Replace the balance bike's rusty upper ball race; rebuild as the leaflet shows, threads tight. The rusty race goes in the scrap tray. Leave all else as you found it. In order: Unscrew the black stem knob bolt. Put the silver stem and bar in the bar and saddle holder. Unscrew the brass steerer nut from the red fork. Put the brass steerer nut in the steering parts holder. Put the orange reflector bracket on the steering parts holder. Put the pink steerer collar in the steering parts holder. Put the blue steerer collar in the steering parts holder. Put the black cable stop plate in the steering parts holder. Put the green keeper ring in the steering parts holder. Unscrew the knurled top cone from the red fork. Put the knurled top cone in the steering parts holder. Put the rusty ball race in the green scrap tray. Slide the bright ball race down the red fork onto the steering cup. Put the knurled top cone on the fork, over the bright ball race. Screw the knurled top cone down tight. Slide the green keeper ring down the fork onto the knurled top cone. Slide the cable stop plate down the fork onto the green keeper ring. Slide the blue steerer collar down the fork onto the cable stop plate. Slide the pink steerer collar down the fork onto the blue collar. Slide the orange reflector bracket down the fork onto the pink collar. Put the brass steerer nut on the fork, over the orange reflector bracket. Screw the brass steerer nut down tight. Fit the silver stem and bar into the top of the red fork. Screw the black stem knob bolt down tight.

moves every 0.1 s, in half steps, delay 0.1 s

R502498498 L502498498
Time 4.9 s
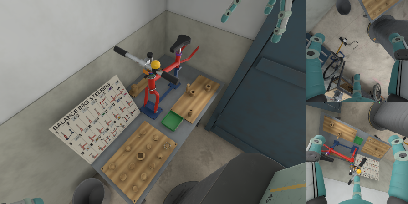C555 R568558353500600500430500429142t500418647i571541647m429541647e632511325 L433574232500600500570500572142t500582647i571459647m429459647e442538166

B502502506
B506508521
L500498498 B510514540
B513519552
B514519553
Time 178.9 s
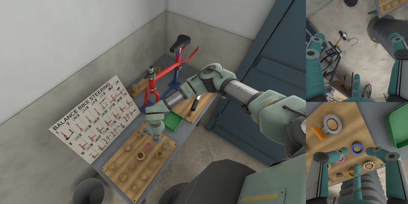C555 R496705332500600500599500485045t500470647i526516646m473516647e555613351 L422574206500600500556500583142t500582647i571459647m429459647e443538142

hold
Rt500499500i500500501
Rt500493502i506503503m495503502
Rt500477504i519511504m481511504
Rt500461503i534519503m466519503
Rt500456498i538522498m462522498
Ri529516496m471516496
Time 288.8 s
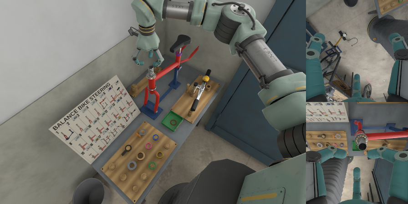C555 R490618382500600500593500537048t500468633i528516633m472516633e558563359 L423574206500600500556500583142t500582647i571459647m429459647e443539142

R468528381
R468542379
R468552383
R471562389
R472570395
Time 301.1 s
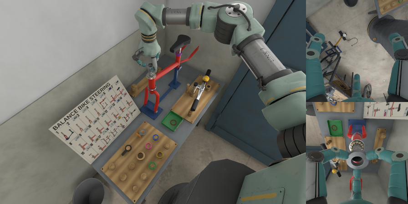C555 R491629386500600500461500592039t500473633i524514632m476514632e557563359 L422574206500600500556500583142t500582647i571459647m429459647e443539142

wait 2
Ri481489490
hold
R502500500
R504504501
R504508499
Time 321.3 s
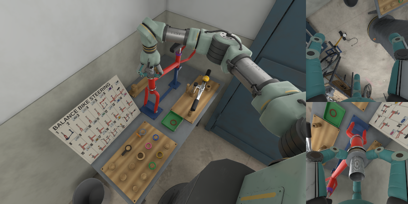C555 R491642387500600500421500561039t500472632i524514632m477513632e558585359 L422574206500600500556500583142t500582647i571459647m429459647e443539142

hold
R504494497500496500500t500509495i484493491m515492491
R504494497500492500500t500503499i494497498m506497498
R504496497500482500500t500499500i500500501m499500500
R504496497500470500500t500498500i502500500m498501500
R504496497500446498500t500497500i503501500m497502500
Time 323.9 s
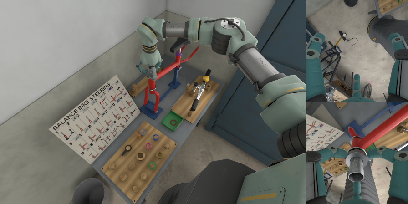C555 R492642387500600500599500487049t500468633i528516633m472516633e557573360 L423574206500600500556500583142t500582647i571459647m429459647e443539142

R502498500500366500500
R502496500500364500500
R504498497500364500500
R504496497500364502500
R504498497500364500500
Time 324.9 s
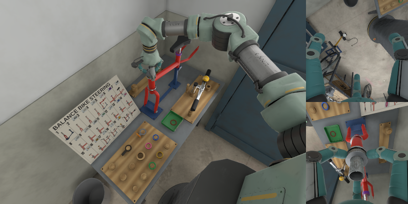C555 R492642387500600500474500597044t500470633i526515633m474515633e556569359 L423574206500600500556500583142t500582647i571459647m429459647e443539142

R502498498500506500500t500503498i492495496m508496496
R502498498500538500500t500509495i485490490m515492490
R504498497500566500500t500515492i480488485m520489486
R503496496500598500500
R504496497500620500500i481489487m518489488
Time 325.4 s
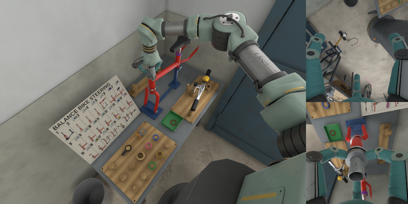C555 R492642387500600500483500599039t500471632i523513632m477514632e556570359 L423574206500600500556500583142t500582647i571459647m429459647e443539142

R501494496500632500500
R502494498500636502500
R502494498502636502500i482489488
R500494498502636500500
R500494500502638500500
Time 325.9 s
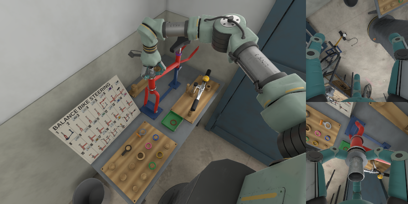C555 R492642386500600499570500571038t500471632i523513632m477513631e557571359 L423574206500600500556500583142t500582647i571459647m429459647e443539142

R500494500500638500500
R500494500500638500500
R500494502500638500500
R500494502502636500500
R503494504502636500500
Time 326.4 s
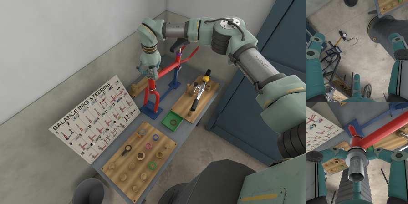C555 R492642386500600499597499477038t500472632i523514632m477513632e557574360 L423574206500600500556500583142t500582647i571459647m429459647e443539142

R503494504502636500500
R503494504502638500500
R504494503502638500500
R504494503500638500500
R504494503500638500500
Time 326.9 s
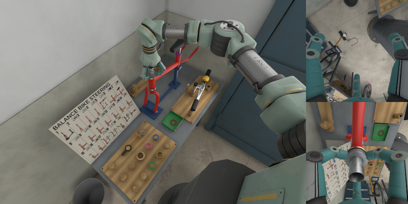C555 R491642386500600500532500405038t500472632i523514632m477513632e557576360 L422574206500600500556500583142t500582647i571459647m429459647e443539142

R506494503500638500500
R506494503500638500500
R506494503500638500500
R508494503500638500500
R508494501500638498500m517488488
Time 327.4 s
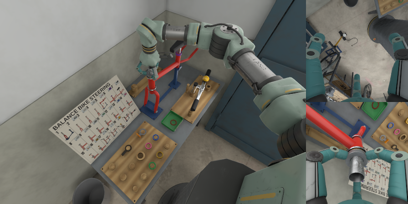C555 R491642386500600500436500423038t500472632i523514632m477514632e558579360 L422574206500600500556500583142t500582647i571459647m429459647e443539142

R508494501500638500500
R508494499500638500500
R508494499500638500500
R508494499498632500500
R508494499498604500500
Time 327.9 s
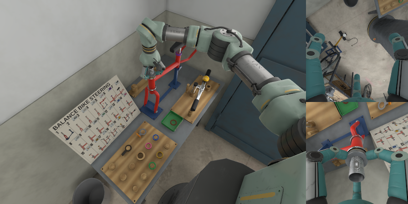C555 R491642387500600500401500515038t500472632i523514632m477513632e558582360 L422574206500600500556500583142t500582647i571459647m429459647e443539142

R506494497500568500500
R506494497500534500500
Ri482487487
hold
hold
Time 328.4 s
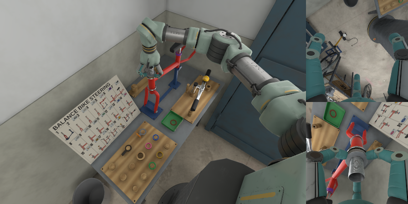C555 R491642387500600500421500561038t500472632i523514632m477513632e557584359 L422574206500600500556500583142t500582647i571459647m429459647e443539142

R504496497
hold
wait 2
R504496497500496500500t500511494i485489490m514489491
R506494497500492500500t500505498i493495497m506495497
R505494495500482500500t500499500i500500501m500500501
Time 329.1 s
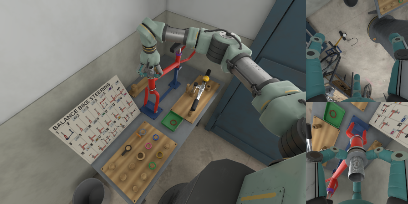C555 R491642387500600500421500562038t500472632i523513632m477513632e557584359 L422574206500600500556500583142t500582647i571459647m429459647e443539142

R506494497500470500500t500498500i501501500m499501500
R506496497500446500500t500497500i502501500m498502500
R506498497500420500500t500497501i503500499m498502499
R504498497500394500500t500498500
R504498497500376500500
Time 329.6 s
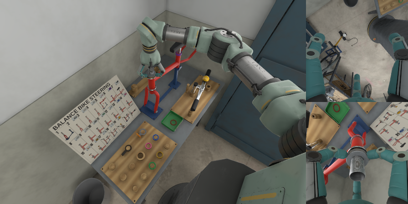C555 R491642387500600500410500543044t500469632i526516633m475514632e557583359 L423574206500600500556500583142t500582647i571459647m429459647e443539142

R502498498500368500500i500499499
R502498498500366500500m499500500
R502498498500364500500i500501500
R502496498500364500500
R502496498500364500500
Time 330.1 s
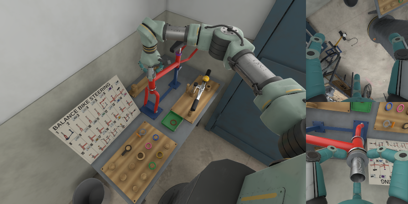C555 R492642387500600500416500445048t500468632i528516632m473516632e557580360 L423574206500600500556500583142t500582647i571459647m429459647e443539142

R502496498500364500500m499500501
R502498498500364500500
R504498497500364500500
R502498498500364500500
R502496498500364500500
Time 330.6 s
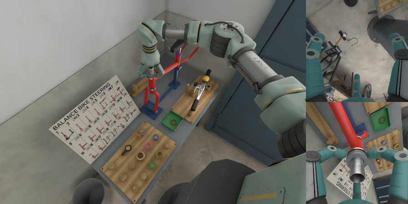C555 R492642387500600500493500400048t500468632i527516632m472516633e557576360 L423574206500600500556500583142t500582647i571459647m429459647e443539142

R502496498500366500500
R502496500500366502500
R504496497500364502500i501500501
R504498497500364500500
R504498497500364500500
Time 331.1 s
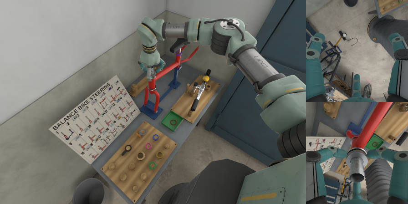C555 R491642387500600500586500449048t500468632i528516632m472516633e557574360 L422574206500600500556500583142t500582647i571459647m429459647e443539142

R502498498500364500500
R502498500500364500500
R502496498500364500500
R502496498500366500500
R502496498500366500500
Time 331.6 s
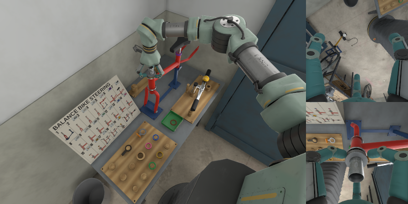C555 R492642387500600500588500547049t500468632i528516633m472516633e556572359 L423574206500600500556500583142t500582647i571459647m429459647e443539142

R504498497500364500500
R504498499500364500500
R504498499500364500500
R502496500500372500500t500504500i496498499m504498499
R502496498500404500500t500505500
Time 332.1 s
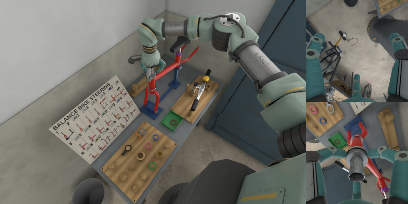C555 R492642387500600500507500600049t500468632i528516633m472516633e556570359 L423574206500600500556500583142t500582647i571459647m429459647e443539142

R502496498500444500500
R502498498500480500500t500497501i498499500m504498500
R504498497500506500500t500500499i496497498m504498498
R504498497500538500500t500506497i488492494m511494494
R504498497500568500500t500514493i481489488m518490488
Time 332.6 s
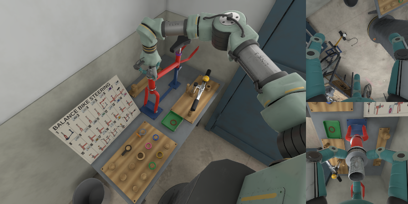C555 R492642387500600500466500594043t500469633i525515633m476514632e556569359 L422574206500600500556500583142t500582647i571459647m429459647e443539142

R504498497500598500500t500514494i480489487m519489488
R503496496500620502500m518489488
R501496496500632502500
R502496498500636500500
R502496498500636500500
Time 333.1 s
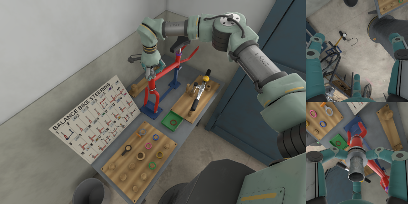C555 R492642387500600500525500597039t500472632i524514632m477514631e556570359 L423574206500600500556500583142t500582647i571459647m429459647e443539142

R502496498500636500500
R502496498500638500500
R502496500500638500500
R500496500502638500500
R500496500502638500500
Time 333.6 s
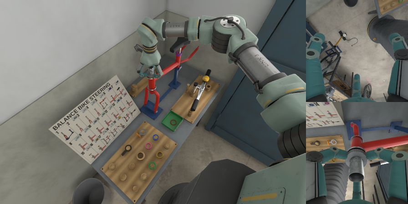C555 R492642386500600499598500519039t500472632i524514632m477513632e557572359 L423574206500600500556500583142t500582647i571459647m429459647e443539142

R502496500502638500500
R502496502500636500500
R502496502500636500500
R502496502500636500500
R502496502502638500500
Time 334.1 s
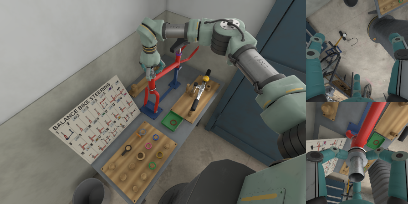C555 R492642386500600499575499434039t500472632i523514632m477513632e557574360 L422574206500600500556500583142t500582647i571459647m429459647e443539142

R504496501502638500500
R504496503500638500500
R504496503500638500500
R504496503500638500500
R506496501500638500500
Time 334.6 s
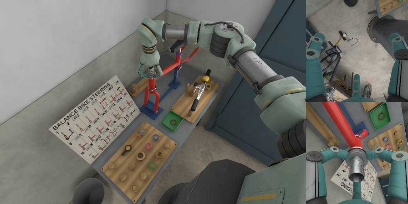C555 R491642386500600500472500404039t500472632i524514632m477514632e557577360 L422574206500600500556500583142t500582647i571459647m429459647e443539142

R506496501500636500500
R506496501500638500500
R506498501500638500500
R506498499500638500500
R506498499500638500500
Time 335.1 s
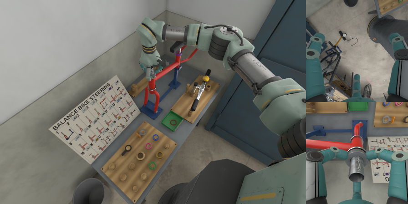C555 R491642386500600500404500474039t500472632i524514632m477514632e558580360 L422574206500600500556500583142t500582647i571459647m429459647e443539142

R506498499500632500500
R506496499500602500500
R506496499500568500500
R506496499500534500500
hold
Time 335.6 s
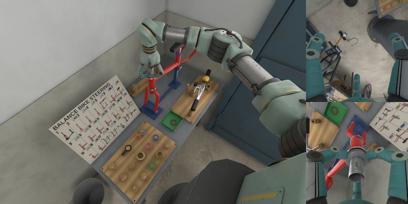C555 R491642387500600500417500555039t500472632i524514632m477514632e558583359 L422574206500600500556500583142t500582647i571459647m429459647e443539142

hold
hold
R506496497500496500500t500509495i484492490m515492491
R506496497500492500500t500503499i494497498m505497498
R506496497500482500500t500499500i501500500m499500500
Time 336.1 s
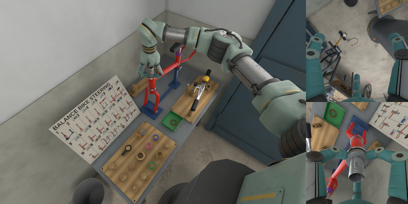C555 R491642387500600500420500560039t500472632i524514632m477514632e558583359 L422574206500600500556500583142t500582647i571459647m429459647e443539142

R504498497498470500500t500497500i502501500m498501500
R504498499500446500500t500496500i503501500m497502500
R504498497500420500500
R504498497500394500500i502500500
R504498497500378500500i501499500
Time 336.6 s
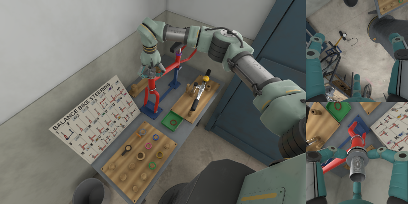C555 R492642387500600500404500528047t500468632i527517633m474516632e558582360 L423574206500600500556500583142t500582647i571459647m429459647e443539142

R502496500500370500500m499500500
R502496500500366500500
R502496498500364500500
R502498498500364500500
R501498496500364500500m499500500
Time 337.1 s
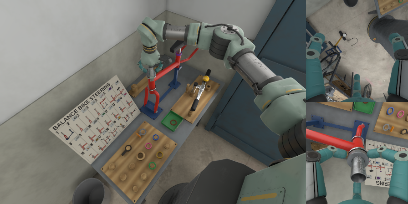C555 R492642387500600500423500436048t500468633i528516633m473516632e557579360 L422574206500600500556500583142t500582647i571459647m429459647e443539142

R502498498500366500500
R502496498500366500500
R502496498500366502500
R502496498500364502500
R504498497500364500500
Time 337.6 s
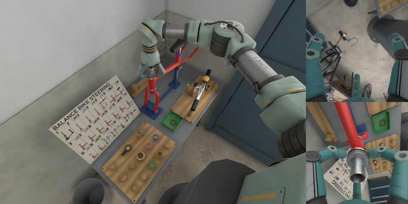C555 R491642387500600500513500401049t500468633i528516633m472516632e557576360 L423574206500600500556500583142t500582647i571459647m429459647e443539142

R504498499502364500500
R502496498500366500500
R502498498500366500500
R502496498500366500500
R502498498500366502500
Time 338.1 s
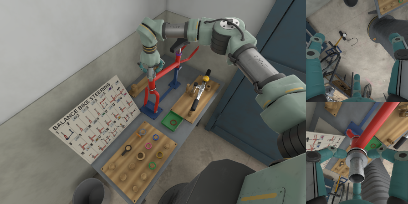C555 R492642387501600500591499458049t500468633i528516633m472516632e557574359 L423574206500600500556500583142t500582647i571459647m429459647e443539142

R502496498500364502500
R504498497500364500500
R504496499500364500500
R502498498500366500500
R502498500500366500500
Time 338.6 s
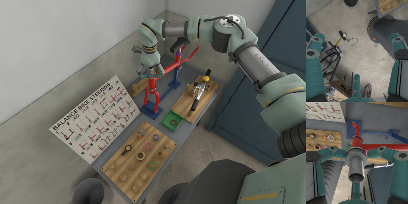C555 R492642387500600500584500555049t500468633i528516633m472516632e556571359 L423574206500600500556500583142t500582647i571459647m429459647e443539142

R502498498500366500500
R504496499500364500500
R502496498500364500500
R504496497500372500500t500504500i496498500m504498500
R502498498500404500500t500505500m505498500
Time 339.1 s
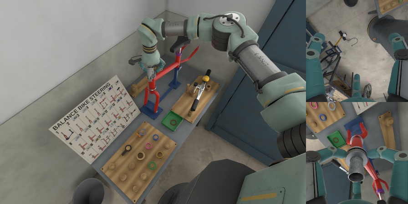C555 R492642387500600500508500600049t500468633i528516633m472516632e556570359 L423574206500600500556500583142t500582647i571459647m429459647e443539142

R502498498500444500500m504498500
R502498498500476500500t500497500i500499499m504498500
Rt500500499i495496497m504498498
Rt500507497i488491493m511493494
Rt500514494i480488488m518490488
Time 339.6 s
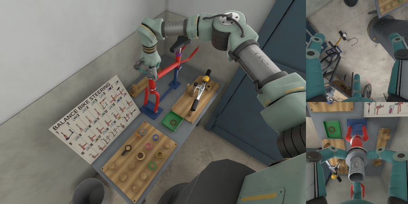C555 R492642387500600500464500593042t500469632i525515632m477514632e556569359 L423574206500600500556500583142t500582647i571459647m429459647e443539142

Rt500514493i480487486m519489487
Ri480488487
R504496497500506502500m518490488
R504496497500516500500
R504496497500540500500
R503496496500566500500t500509496i484491491m513492492
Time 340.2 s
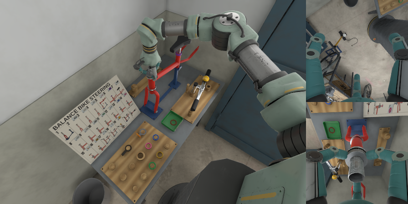C555 R492642387500600500467500595039t500471632i524515632m478513632e556569359 L423574206500600500556500583142t500582647i571459647m429459647e443539142

R501496496500596500500i486492492m512492493
R501496496500618500500
R502496498500632500500i485491491m513492492
R502496498502636502500
R502496498502636500500t500511495i483490489m515491490
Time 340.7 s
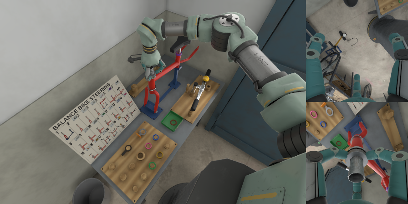C555 R492642387501600499536501593039t500471632i524515632m478513632e556570359 L423574206500600500556500583142t500582647i571459647m429459647e443539142

R502496498502636500500t500513494i482489488m517490489
R500496500500636500500i481488487m518489488
R500496500502636500500
R500496500502636500500
R500496502502636500500
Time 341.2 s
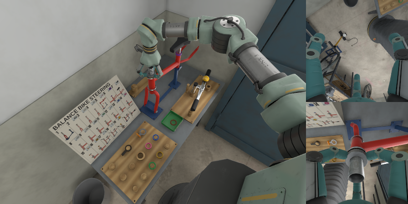C555 R492642386500600499598500519039t500471632i523515632m478513632e556572359 L423574206500600500556500583142t500582647i571459647m429459647e443539142

R502496502502638500500
R502496502502638500500
R502496502502636500500
R503496504500636500500
R503496504500636500500
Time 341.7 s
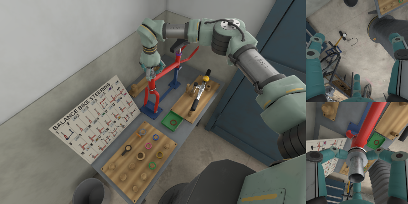C555 R491642386500600500567500426039t500471632i523515632m478513632e557574360 L422574206500600500556500583142t500582647i571459647m429459647e443539142

R504496503500638498500
R504496503500638498500
R506496503500638498500
R506496503500638500500
R506496503500638500500
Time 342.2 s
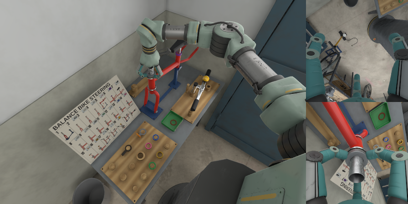C555 R491642386500600500483500401039t500471632i524514632m478514632e557577360 L422574206500600500556500583142t500582647i571459647m429459647e443539142

R508496501500638500500t500513493i479490486m516488488
R508496501498638498500
R508496501498638500500
R508496499498634500500
R508496499500608500500i478491486m515486488
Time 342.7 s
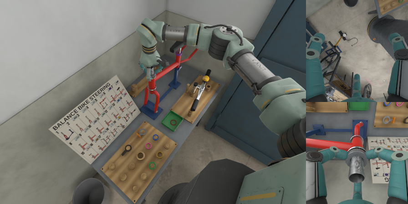C555 R491643387500600500404500472039t500472632i525513632m479515632e557580360 L422574206500600500556500583142t500582647i571459647m429459647e443539142

R508496497498580498500
R506496497498558500500
R506496497498552500500i477494486m514483488
R504496497500484500500
Ri476495486m513481488
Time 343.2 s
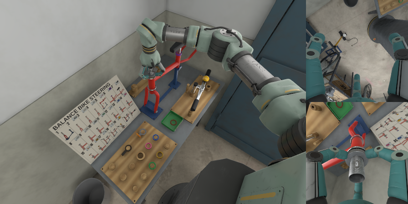C555 R491643387500600501405500531039t500472632i526512632m480517632e558582360 L422574206500600500556500583142t500582647i571459647m429459647e443539142

hold
hold
hold
Rt500507497i489495494m509492495
Rt500501500i500499500m501500500
Rt500498500i501501500m499501500
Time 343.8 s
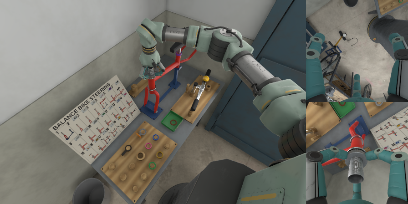C555 R491643386500600501402500518039t500471632i522515632m477514632e557582359 L422574206500600500556500583142t500582647i571459647m429459647e443539142

Rt500497500i502501500m498501500
Rt500496501i502502500m497501500
Rt500497501
R502494498t500499500i501501499m498501500
R502484498
